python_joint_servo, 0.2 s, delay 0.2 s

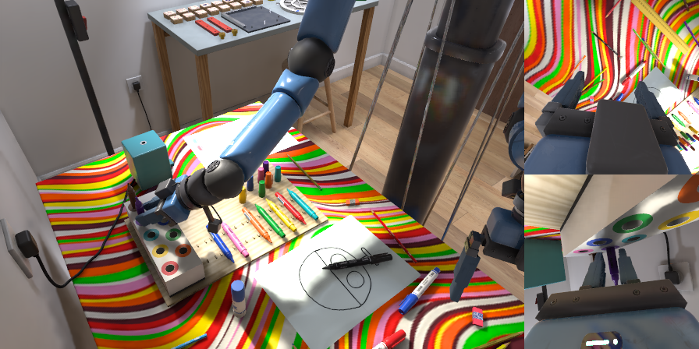R joints -3 22 51 -58 -58 88, 639 -344 88, 42 -70 -58, 86 52 0, 26. L joints 7 6 119 -3 -105 7, 508 281 249, 34 9 -94, 26 -97 0, 94. Torso joints 751. Base. Camera 905 205 711, -57 -47 -67, -64 77 0
right.servo_j([-0.059, 0.386, 0.899, -1.016, -1.014, 1.542])
right.gripper.move(0.026)
left.servo_j([0.129, 0.100, 2.077, -0.047, -1.824, 0.115])
left.gripper.move(0.094)
torso.move(0.751)
base.move(0.000, 0.000, 0.000)

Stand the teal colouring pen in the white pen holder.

right.servo_j([-0.091, 0.311, 1.167, -0.786, -1.196, 1.417])
right.gripper.move(0.023)
